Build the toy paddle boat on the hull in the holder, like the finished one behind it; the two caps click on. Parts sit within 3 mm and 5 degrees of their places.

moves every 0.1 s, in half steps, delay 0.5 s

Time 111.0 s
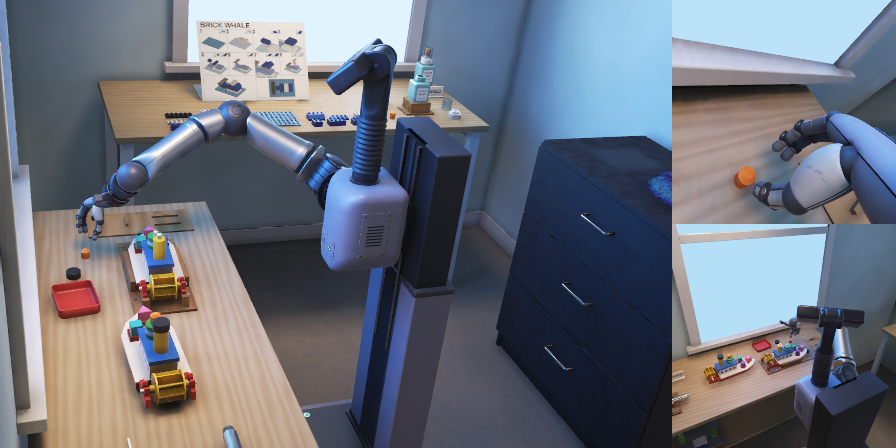C528 R378752685484597480424501565033t513517604i520562605m505562605r492534555e458685725

hold
hold
R504498499
hold
hold
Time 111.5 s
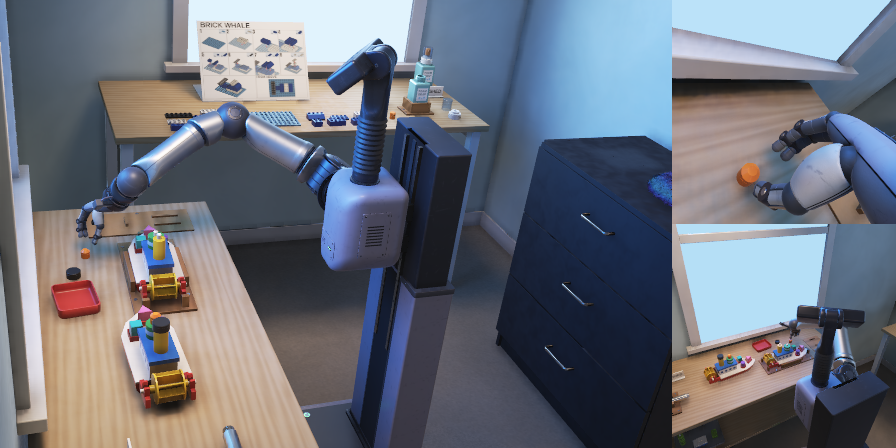C528 R378754685484597480424500565033t513517604i520562605m505562605r492534555e458686725

hold
R498516494
R495532489
R492544488t500505500i500498500m500498500
R492544488t500503500i500497500m500497500
R495540491t500504500i500495500m500496500
R496532493t500503500i500495500m500496500
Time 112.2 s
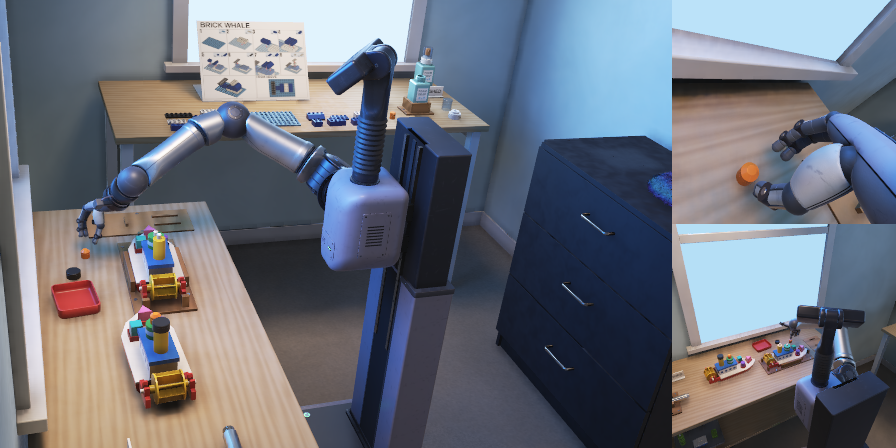C528 R378753685484597480424500565033t513517604i520562605m505562605r492534555e458686725

R498522494t500503500i500495500m500496500
Rt500503500i500495500m500496500
Rt500503500i500495500m500496500
Rt500503500i500495500m500496500
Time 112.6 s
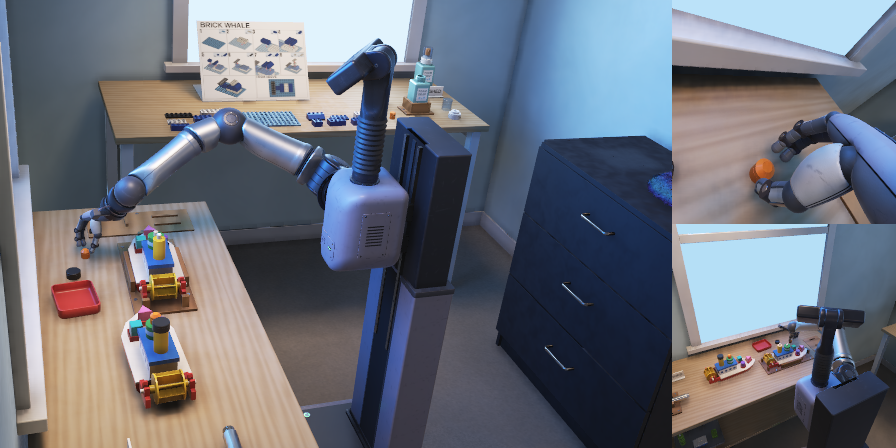C528 R377760684484597480424501565028t513520604i520560605m505560605r492534555e456689722

Rt500503500i500495500m500496500
Rt500499500i500499500m500496500
Rt500501500i500498500m500499500
Rt500508498i499496498m500498499r500500499
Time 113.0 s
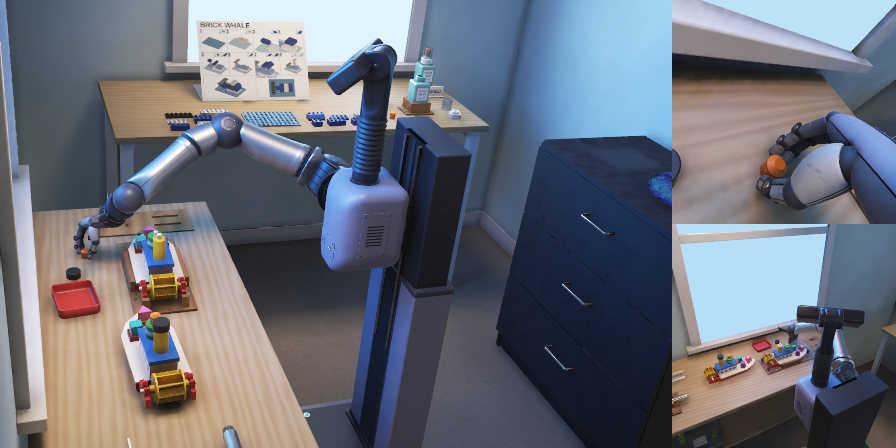C528 R376763683484597480424500565019t513523604i520554605m505556605r492534555e455691721

Rt501515496i499493498m500496498r500500497
Rt502518494i499492497m500494497
R506488498m499493497
R511466497t502516495i498491497m499492497r500500498
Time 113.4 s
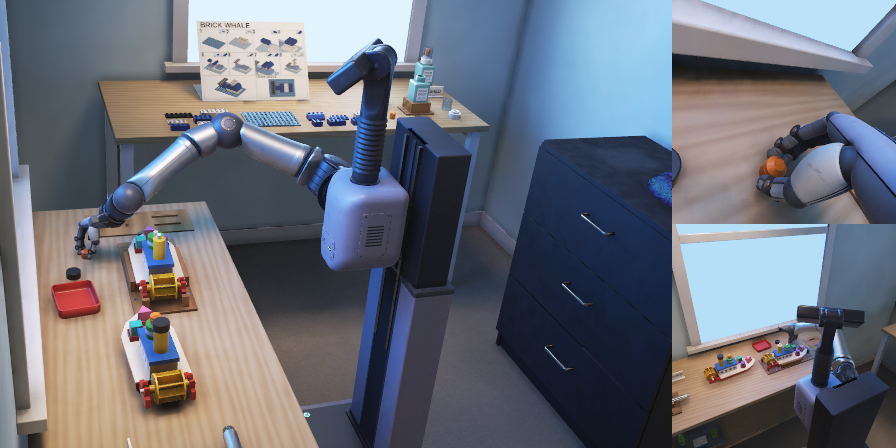C528 R376763683484597480424500565017t513522605i520551606m505552605r492534555e455692721

R527438492i498490497r500500498
R545418484r500500498
R564406478r500500498
R580400474
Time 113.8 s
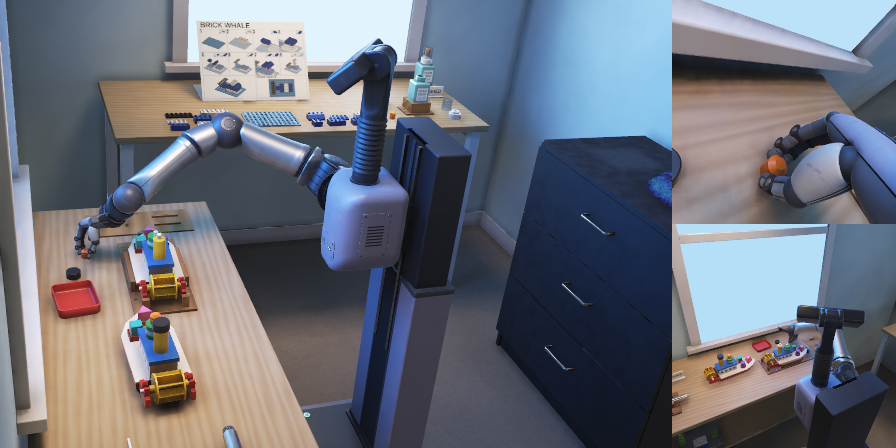C528 R376763683484597480424500565013t513525604i520550605m506552605r492534553e455691721

R591406470r500500498
R600416465499500498500
R610430462
R617444460r500501499
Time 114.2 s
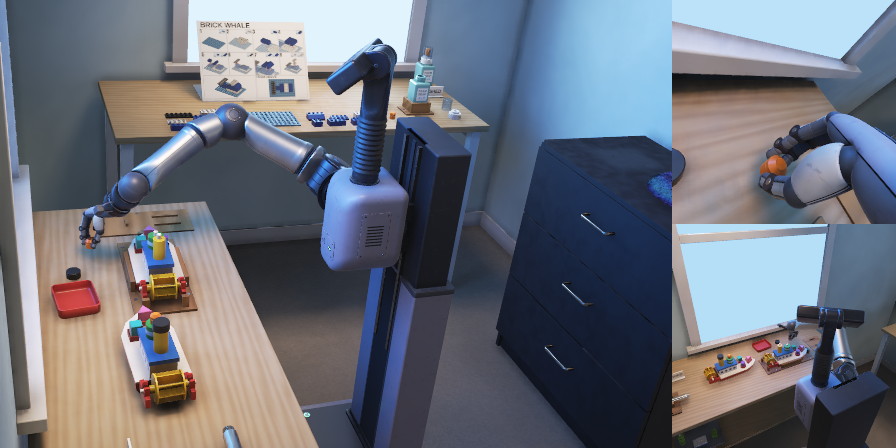C528 R381753681483597480424500565013t513525604i521550606m505552605r492534551e457686723

R619456459
R614466461
R594478467499500498500
R568494477r500501499
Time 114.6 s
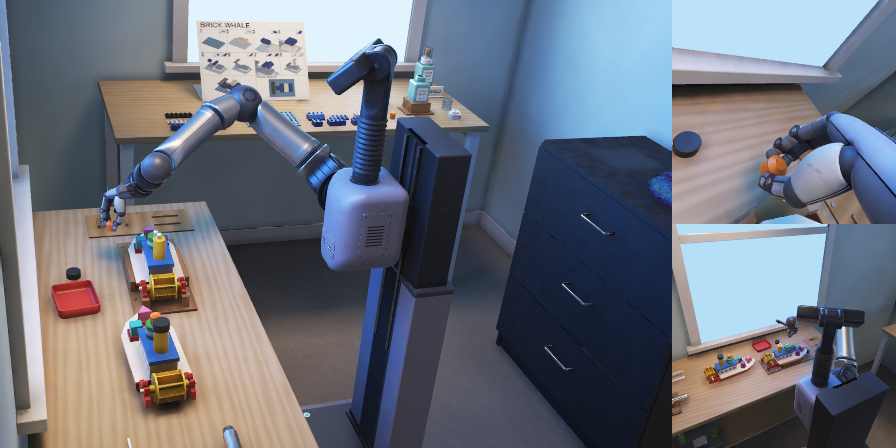C528 R395738676483597480424501565013t513525604i521550606m505552605r492534549e464676727

R542504485
hold
hold
hold
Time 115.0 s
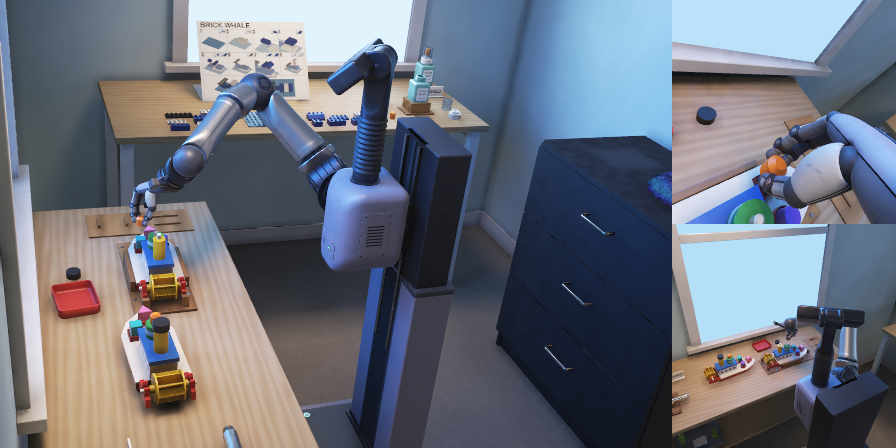C528 R414730670484597480424501565013t513525604i521550606m505552605r492535548e471668729

hold
hold
hold
R501504498
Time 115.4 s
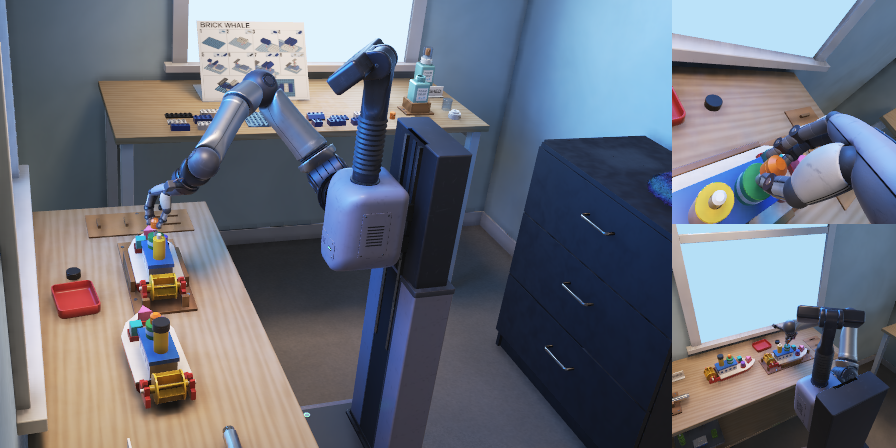C528 R421730668484597480424501565013t513525604i521550606m505552605r492536547e473665728

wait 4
R501506498505500503500
R503510495507500504500
R503512495
hold
R502508499
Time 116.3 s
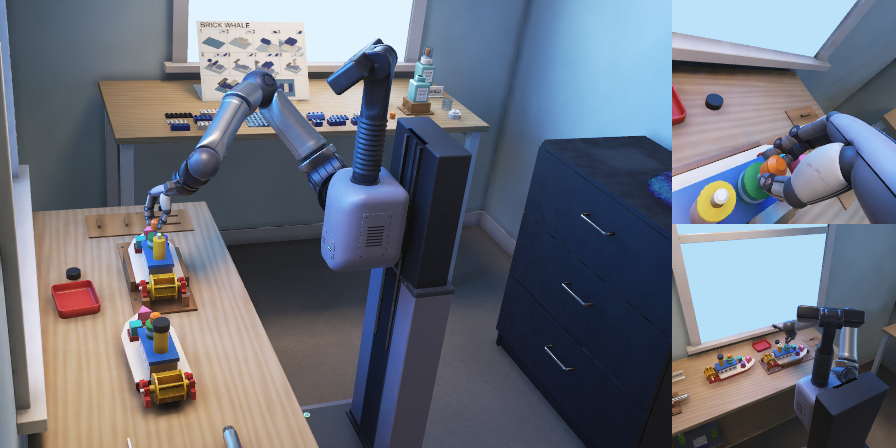C528 R421730668484597479424502565013t513525604i521550606m505552605r492536547e473665728

R502508499e496504501
R502508499i497490496e494506502
R501508498
R502510499
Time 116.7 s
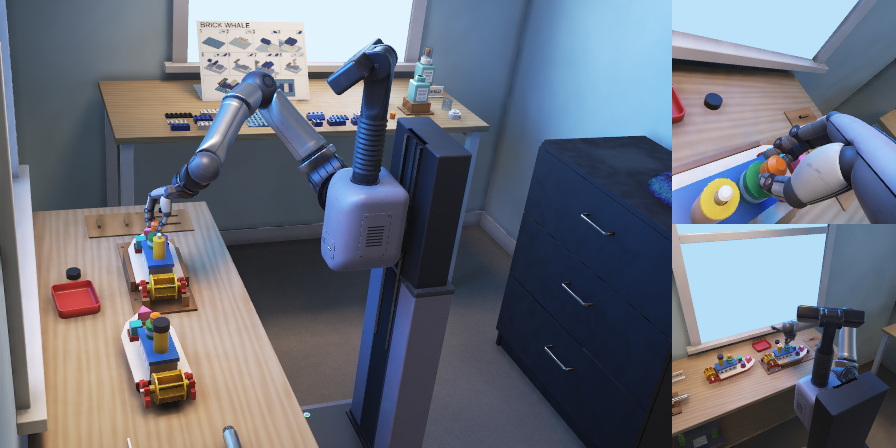C528 R421732667483597483424498565013t513525604i521550606m505552605r492536547e472665726

R502510499
R502512499
R501512498t502513496i499492497m500494497
R501510498t501505499i500497499m500498499
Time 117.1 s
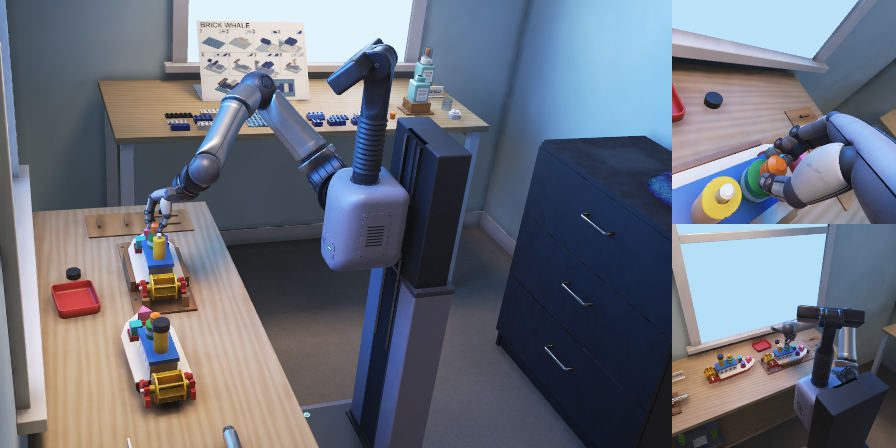C528 R421733667483597483424498565013t513525604i520550606m505552605r492536547e472666726

Rt500499500i500501500m500501500
Rt500498500i500502500m500502500
Rt500497500i499503500m500503500
Rt500496500i499504500m500504500
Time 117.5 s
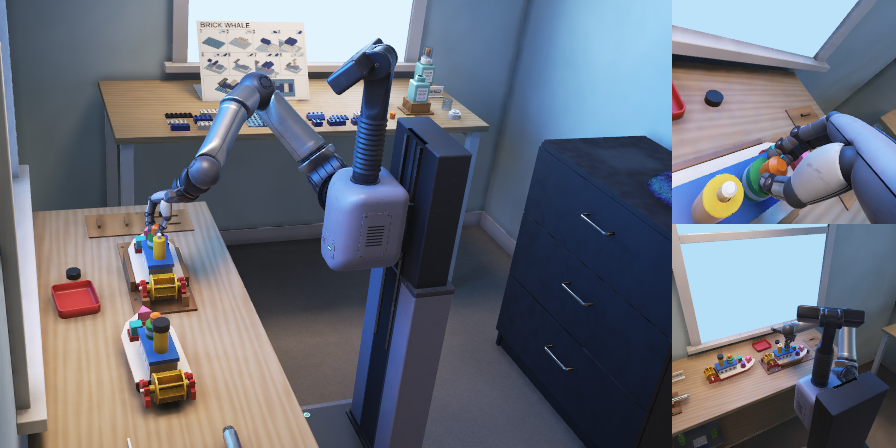C528 R422734667483597483424498565013t513525604i519550606m504552605r492536547e471666726

Rt500494500i500508500m500506500r500499503
Rt500497500r500498505
Rm501503500r500498506
Rr500499505
Rr500500504
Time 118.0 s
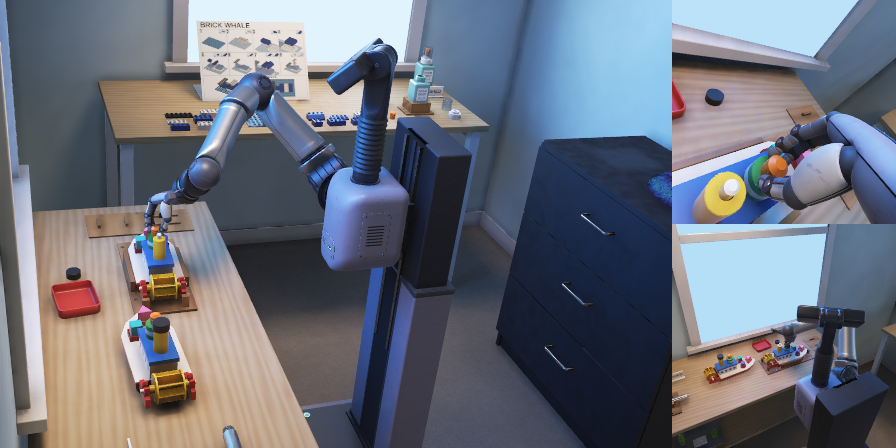C528 R422735667483597483424498565018t513523604i519552606m504554605r492536547e471666726

hold
R502500499
hold
hold
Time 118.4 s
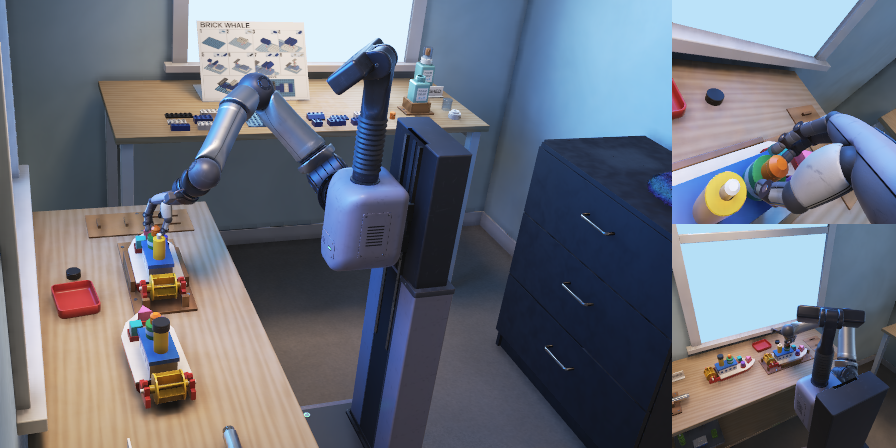C528 R422735667483597483424498565028t513519604i519560606m505559605r492534551e471666726

hold
R501482498
R501464498
R501454498
R502458499502500499500t500504500i501495499m500497500
R501474498505500496500i501494499m500496500
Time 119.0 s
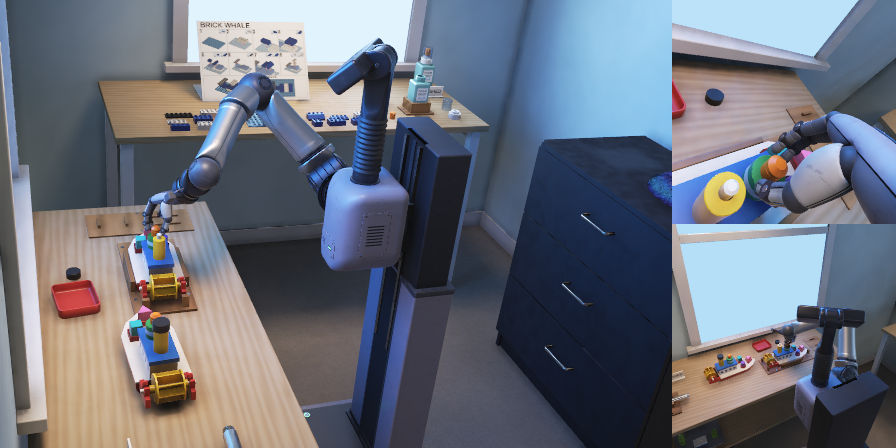C528 R422735667483597483424498565028t513519604i519560606m505559605r492534555e471666726

R499490498510500491500t500504500m500496500
R499502498515500487500t500504500i500496500m500496500
R499508496516500485500i500497500m500496500
R501508496516500485500t500503500i500497500m500496500
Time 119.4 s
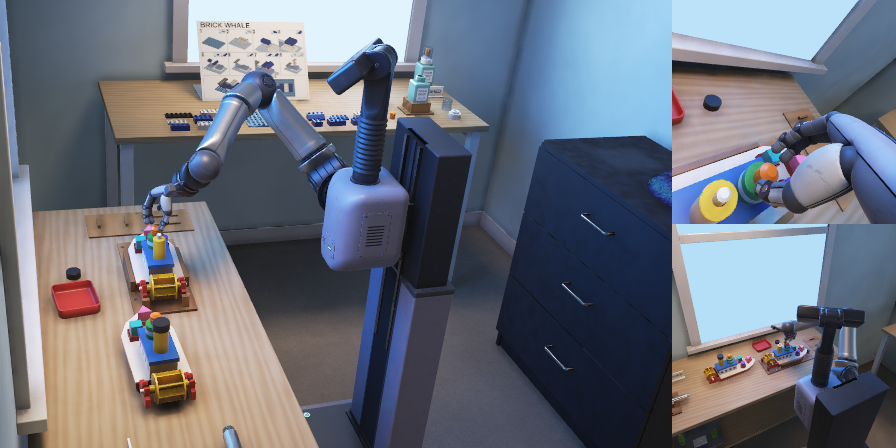C528 R422729667483597483424498565028t513519604i519560606m505559605r492534555e472665727

R501508496514500485500t500503500i500496500m500496500
R501508498514502485500t500504500m500496500
R499506498515500487500t500504500i500496500m500496500
R501504498512500490500t500504500i500496500m500496500
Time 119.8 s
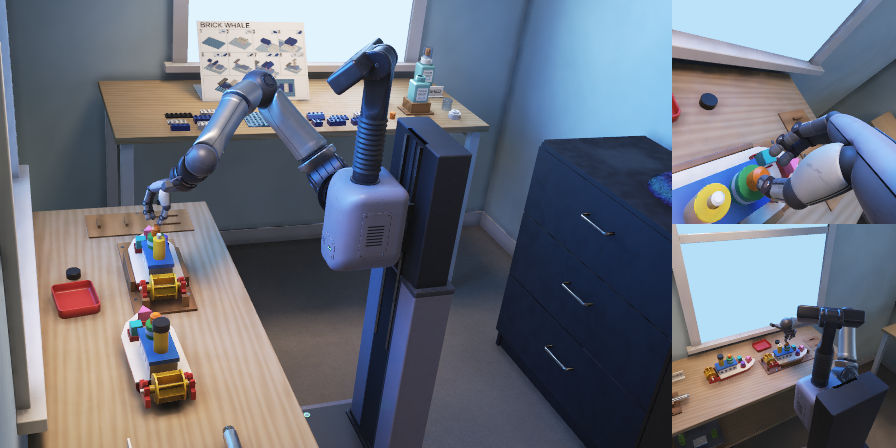C528 R421727667488599488424499565018t513524604i520554605m505555605r492534555e472664725

Rt500504500i500496500m500495500
Rt499504500i500496500m500495500
R502502499t499504500i500496500m500495500
Rt500504500i500496500
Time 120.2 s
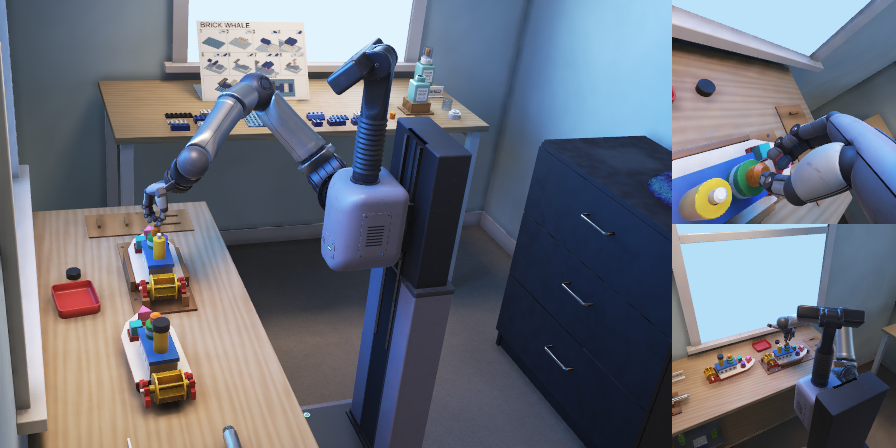C528 R422728667497600497424500565010t513527604i520550605m505550605r492534555e471665721

Rt500504500
R502504499t500502499i499499499
R502508499t501507498i499497499m499496498r500500499
R502512499t501512495i498495498m499493497r500500497
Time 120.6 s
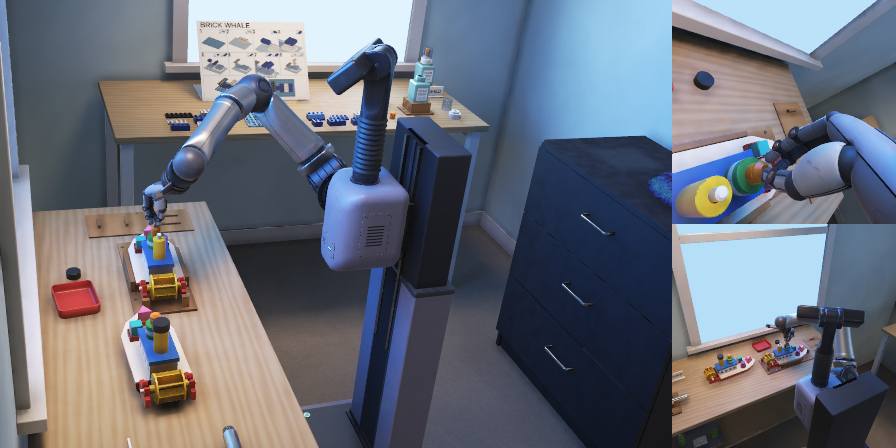C528 R422729667500600501424500565001t513532604i520546605m505544605r492534555e470665718

R502514499t501510496m499494497
R502514499t500503499i499498499m500498499
R502518499t501504499m500498499r500500498
R502522499499500498500t501509497i499495498m500496498r500500498
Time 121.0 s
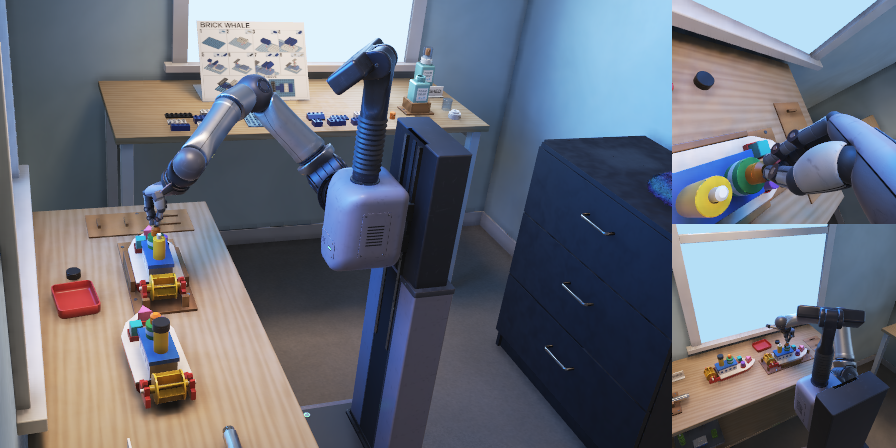C528 R422729667500600501424500565000t513534604i520543605m505543605r492534555e470665718

R500528500t501512495i498493497m500494497r500500498
R500532500i498493498r500500498
R498534501t501507498i499496499m500496499r500500498
Rt501505498i499497499m499498499r500501499
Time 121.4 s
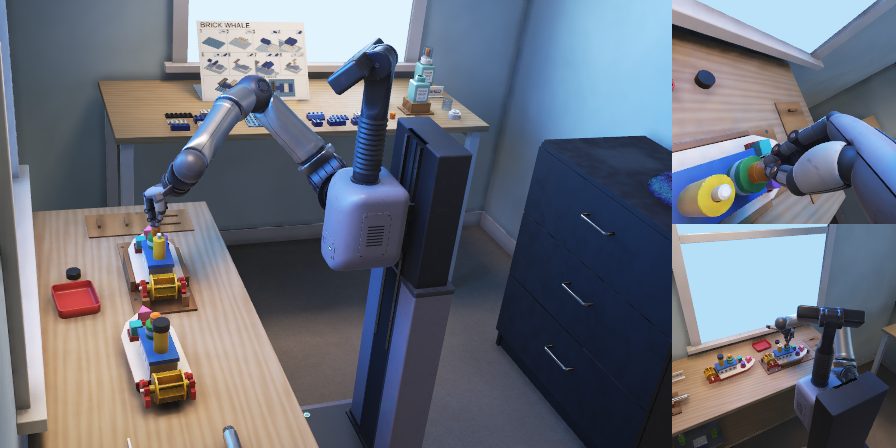C528 R422730667499600500424499565000t513536604i520542605m505541605r492534552e470666718

R498534501
Rr500501501
hold
hold
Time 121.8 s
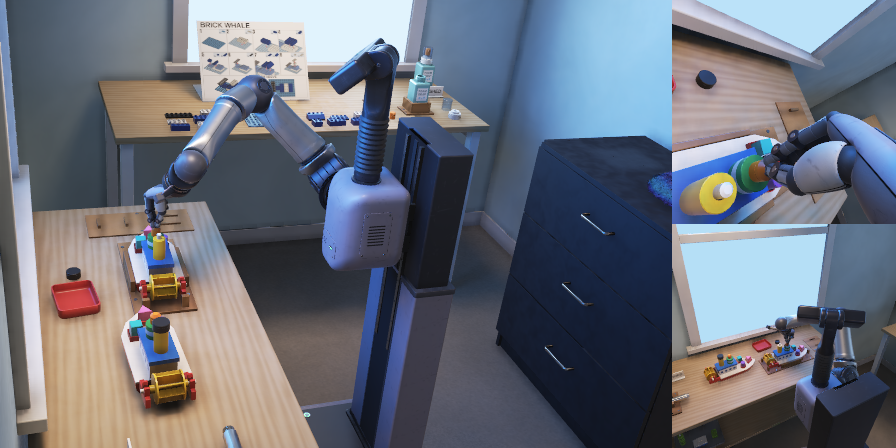C528 R422730667499600500424500565000t513537603i520543605m506540604r492534550e470666718

R500510500501500498500
R494492500500500500500
R468488497494500506500
R440492495487500512500t500504499r500500501
R414514493482500516500t500497501i500504501m501505501r500499502
R400542493480500517500t500484502i502516502m501518502r500499504
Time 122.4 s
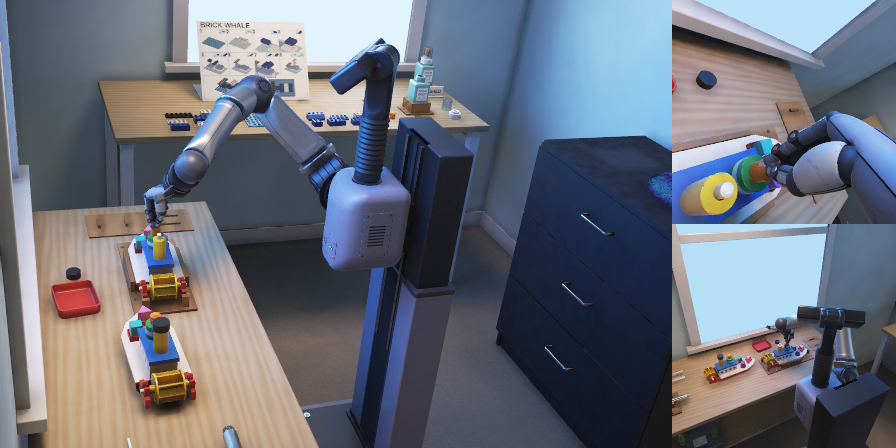C528 R422730667499600499424499565000t513537603i520543605m505540604r492535550e469666718

R391562491480500517500t500476501i501520501m500526501r500499504
R391568491479500519500t499477500i500519499m500523500r500499504
R391568491479500519500i499514498r500500502
R393568493479500519500t500493499
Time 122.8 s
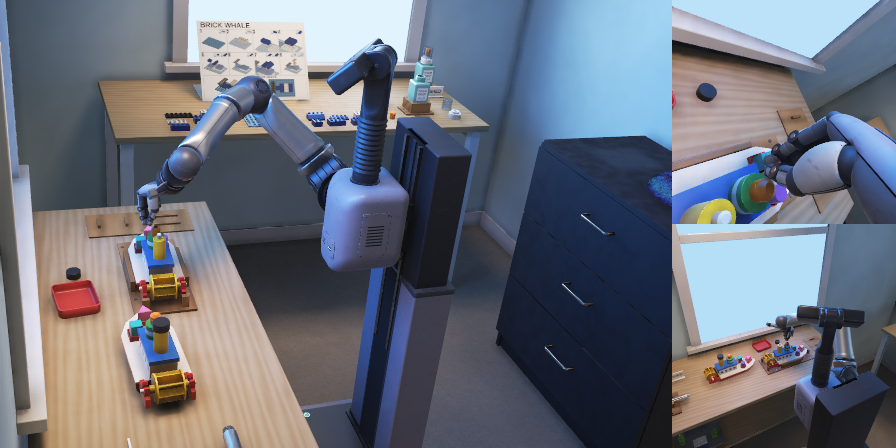C528 R416729667496600495424500565000t513536604i520543605m505541604r492535550e469666719

R402566492481500518500
R417562494484500515500i500502500
R442554495489500512500
R467546495
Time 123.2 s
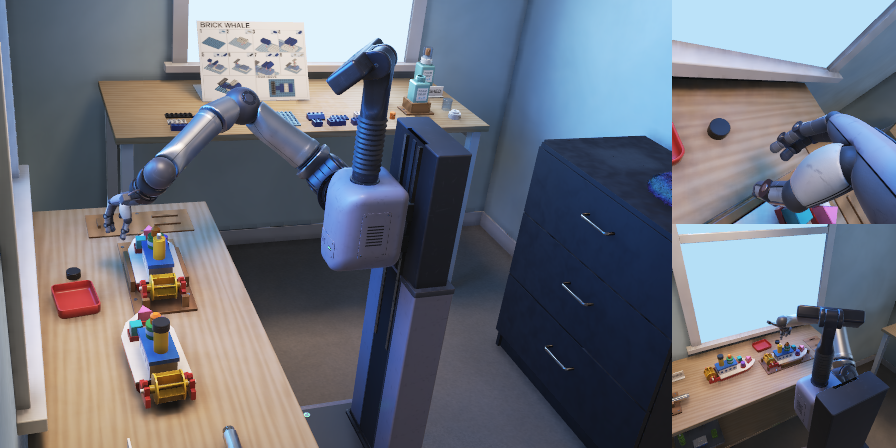C528 R398738665487598484424500565037t513514605i520562606m505565606r492534555e463673717

R489530497
R498516499
hold
R502502499498500501500
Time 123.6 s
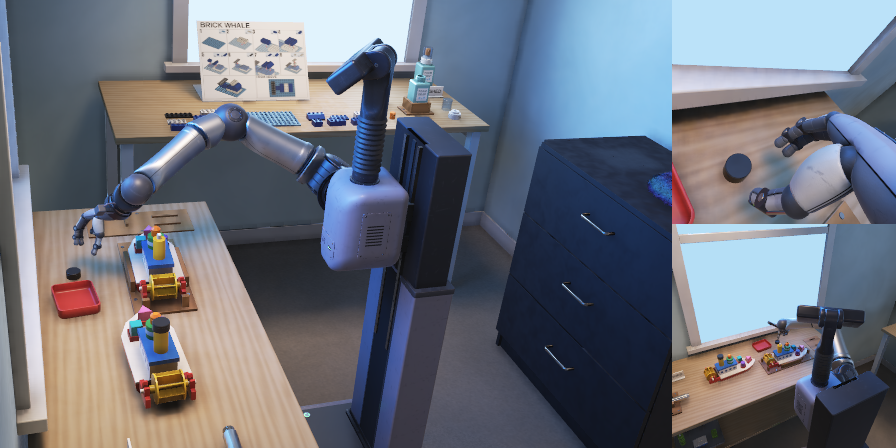C528 R381749664478594474424500565046t513510604i520568605m505568605r492534556e458683714

hold
hold
R498516492
R494532487t500502500i500499500
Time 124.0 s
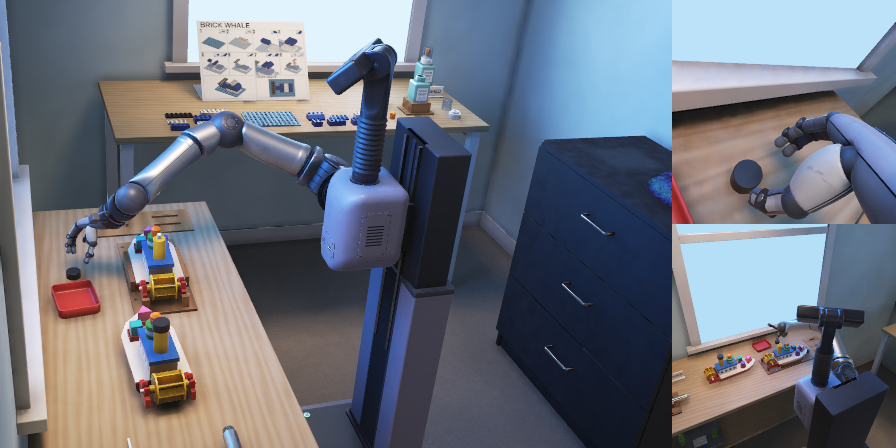C528 R378753664476593472424500565046t513510604i520569605m505568605r492534556e456688712

R493542483t500507500i500497500m500497499r500500499
R491542484t500504500m500497500r499500500
R493538485t500505500i500495500m500495500
R495532489t500504500i500495500m500496500
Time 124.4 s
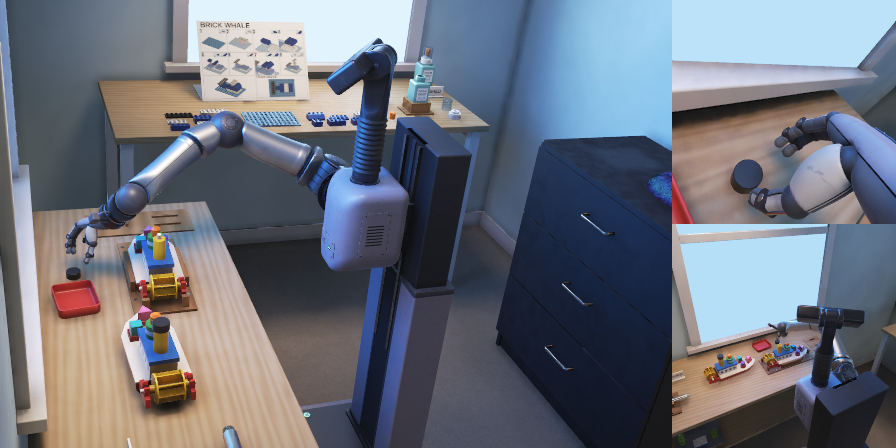C528 R378754664476593471424500565046t513510604i520569605m505568605r492534556e456688712

R498522492i500495500m500495500
Rt500503500i500495500m500495500r501500500
Rt500503500i500495500m500495500
Rt500503500i500496500m500495500
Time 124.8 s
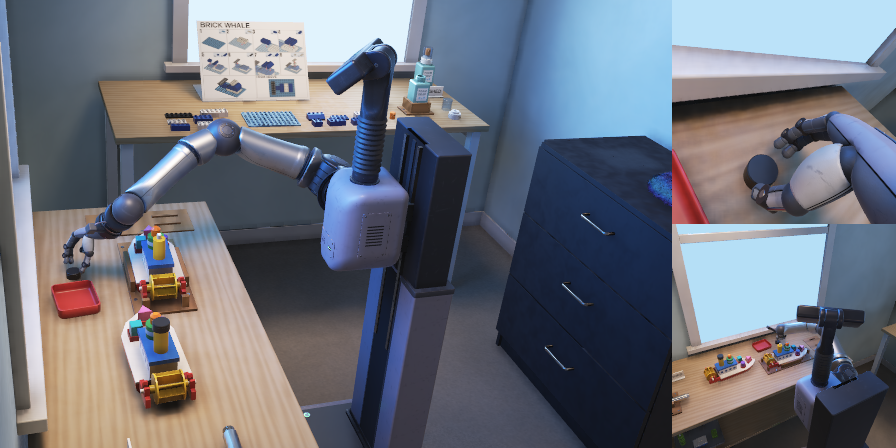C528 R376760661476593471424501565039t513514604i520566605m505566605r491534555e455691709

Rt499500500i499500500m499500500
Rt500507499i499498499m500498499r500500499
Rt501514497i499495499m500495498r500500497
Rt502518495i500492498m500493497
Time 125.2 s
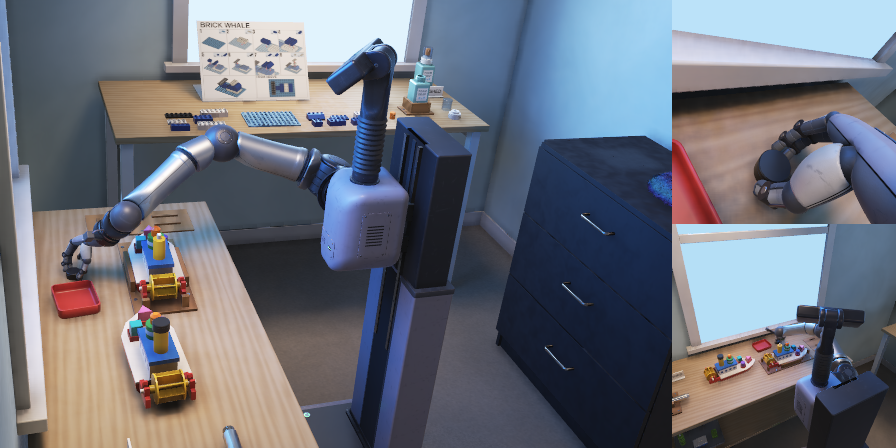C528 R376763660476593471424501565030t513518604i520560605m505560605r491534555e454694707

Rt501516496
Rt501516496i499491498m500491497r500500498
Rt501513497i499492498m500492498r500500498
Rt501510498i499494499m500493499r500500498
Rr500500498
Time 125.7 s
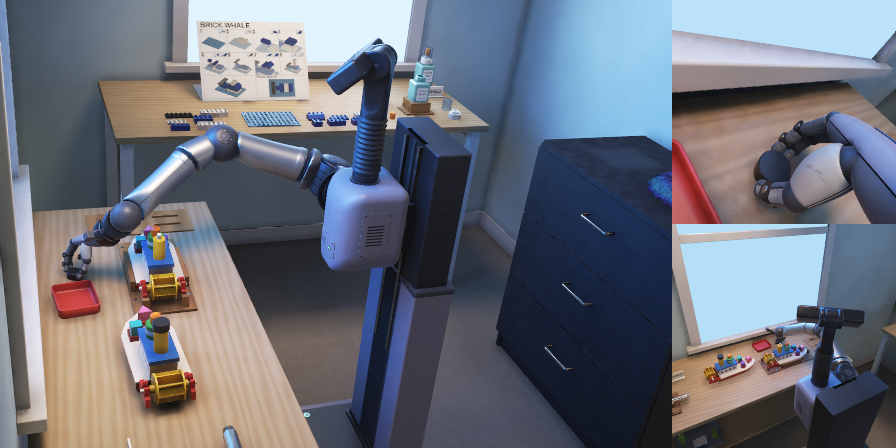C528 R376763660476593471424500565028t513519604i519559605m505559605r492534554e454694707

R502500499r500500498
Rr500500498
hold
R502500499
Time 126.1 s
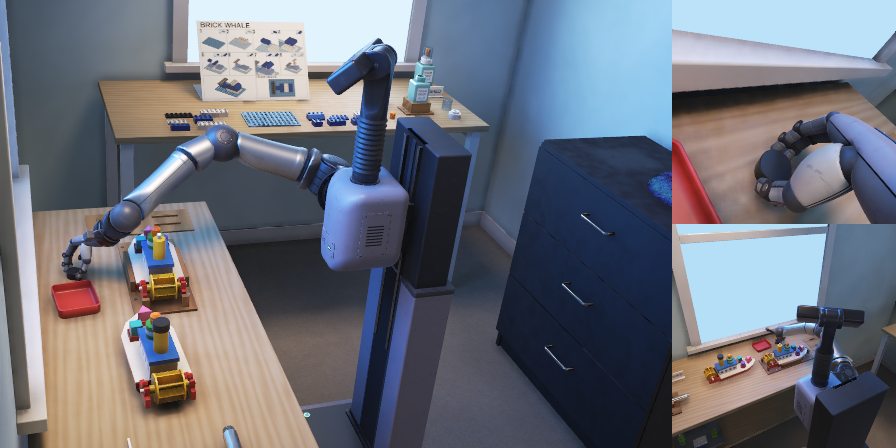C528 R376763660476593471424500565026t513520604i520558605m506559605r492534551e454694707

Rr500501499
hold
R504488499
R510468499
R526442496r499501499
R549420496
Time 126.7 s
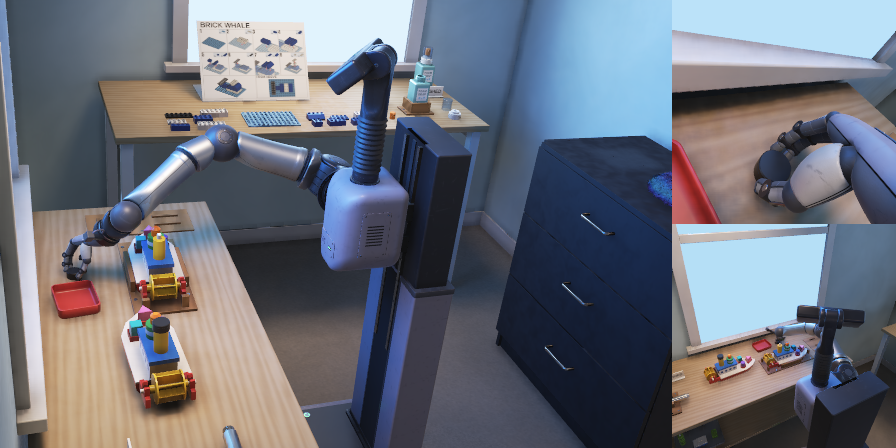C528 R376763660476593471424500565027t513519604i520558605m506559605r492534549e454694707

R569408492
R581404492
R589406492t501513497i499493498m499493497
R598410491t501515496m499492497
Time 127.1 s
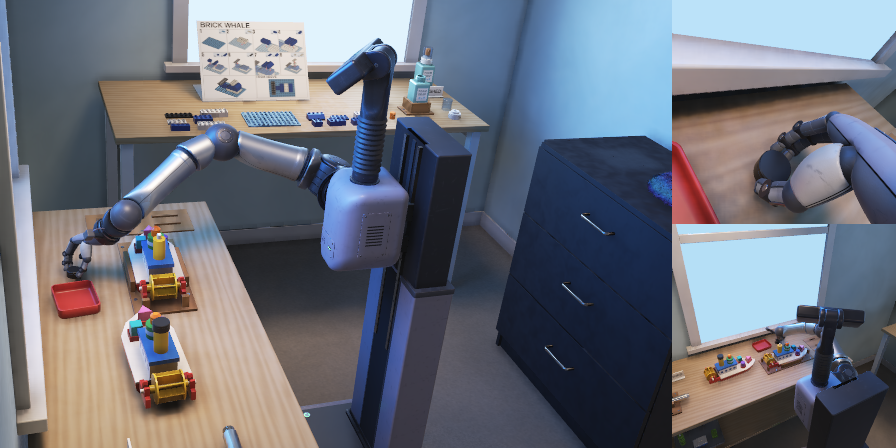C528 R376761660476593471424500565027t513519604i520558605m506559605r492535548e454693707

R603416489t501517496i499492498m499491497
R609424488m500492497
R614432488
R615436488
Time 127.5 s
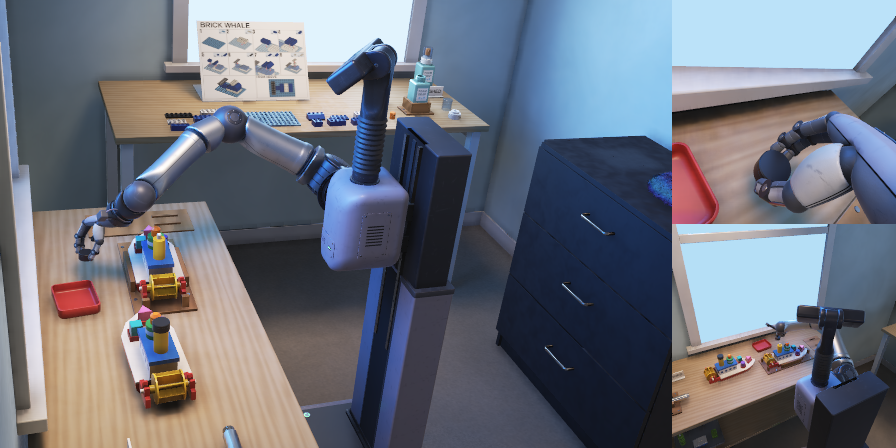C528 R385747659476593471424500565027t513519604i520558605m506559605r491536547e458682713

R612446489
R601458490
R579482493
R550508493
